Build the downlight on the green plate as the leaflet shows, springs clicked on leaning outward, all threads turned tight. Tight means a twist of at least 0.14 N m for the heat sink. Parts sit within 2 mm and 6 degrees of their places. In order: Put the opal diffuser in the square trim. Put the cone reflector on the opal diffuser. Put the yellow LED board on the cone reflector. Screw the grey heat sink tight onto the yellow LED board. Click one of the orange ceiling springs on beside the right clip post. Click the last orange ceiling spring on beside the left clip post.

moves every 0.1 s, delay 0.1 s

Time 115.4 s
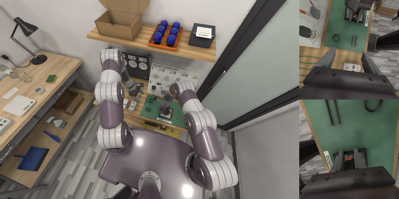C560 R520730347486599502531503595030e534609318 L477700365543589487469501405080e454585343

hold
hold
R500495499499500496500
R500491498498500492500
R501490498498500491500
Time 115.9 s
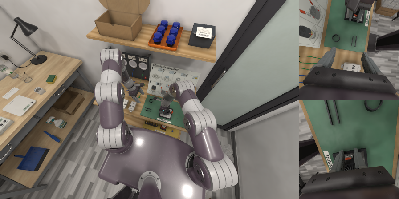C560 R520729347488599501531503595030e532608318 L477700365543589486469501405080e454585343

R501491498498500491500
hold
R501498499500500498500
R501499499
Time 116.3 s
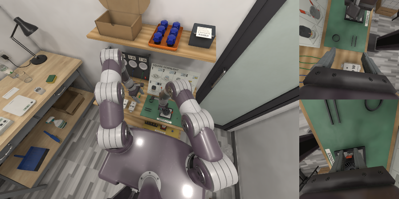C560 R520726347500600498531502595030e529606317 L477700365543589487469501405080e454585343

hold
R500499499500500500470
hold
hold
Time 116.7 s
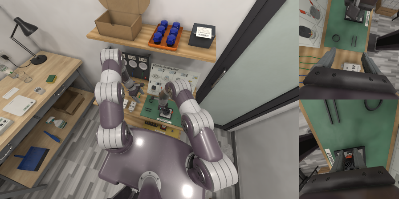C560 R520726347500600498531502595015e528606317 L477700365543589486469501405080e454585343

R501499499
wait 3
R501501499
R501504499
R501506498
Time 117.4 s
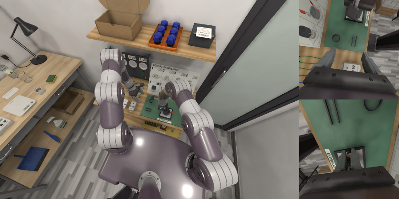C560 R520726348500600498531502595015e528606317 L477700365543589487469501405080e454585343

R501508498
R501510498
R501512498500500501500
hold
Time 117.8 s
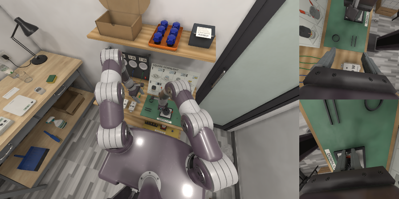C560 R520727349501600498531501595015e528607318 L478700365543589487469501405080e454586344

R501499499500500500500
hold
hold
hold
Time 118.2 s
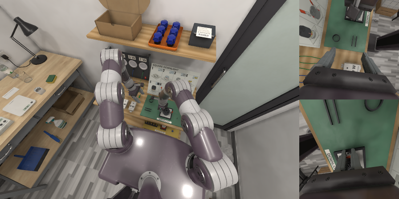C560 R520726347500600498531502595015e528606317 L477700365543589486469500405080e454585343

hold
hold
R501500499500500500513
hold
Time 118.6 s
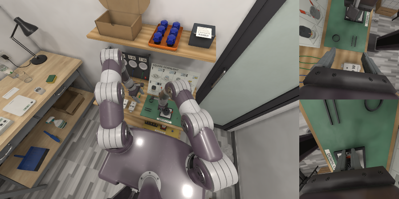C560 R520726348500600499531501595016e528606317 L477700365543589487469501405080e454585343

R501499498
hold
R501499498
hold
hold
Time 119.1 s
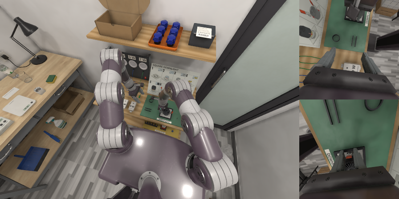C560 R520727347500600499531501595028e528606317 L477700365543589487469501405080e454585343

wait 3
R501499499
hold
hold
R501490499
R501479499
R505468497
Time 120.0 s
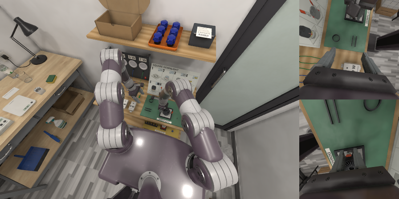C560 R520724347500600499531501595028e528605317 L477700365543589486469501405080e454585343

R511462494500500500540
R523466489500500500540
R534474484499500500540
R540480482499500500516
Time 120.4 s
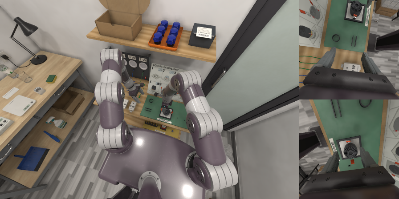C560 R528709345500600499531501595073e533590314 L477700365543589486469501405080e454585343

R542483481
R542483481
R539484481
R530488485
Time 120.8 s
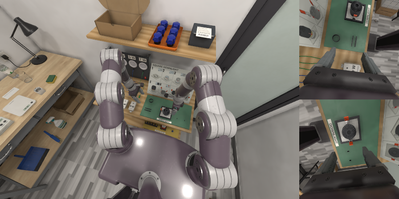C560 R545702337500600499531501595080e544580311 L477700365543589486469501405080e454585343

R521492490
R511496495
hold
hold
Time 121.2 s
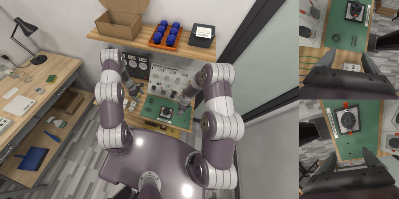C560 R552699334500600499531501595080e551575309 L477700365543589487469501405080e453585343

hold
hold
hold
hold
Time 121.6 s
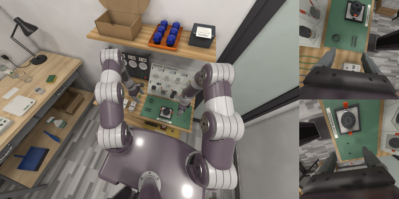C560 R552699334500600498531502595080e551575309 L477700365543589487469501405080e454585343

hold
hold
hold
hold
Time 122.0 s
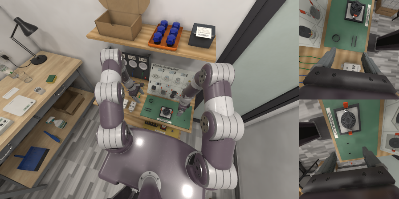C560 R552699334500600498531502595080e551575309 L477700365543589487469501405080e454585343

hold
hold
hold
hold
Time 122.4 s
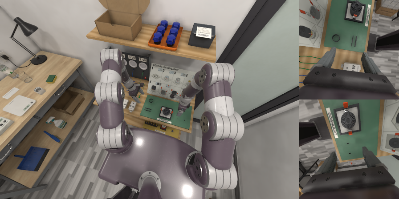C560 R552699334500600498531502595080e551575309 L477700365543589487469501405080e454585343

done
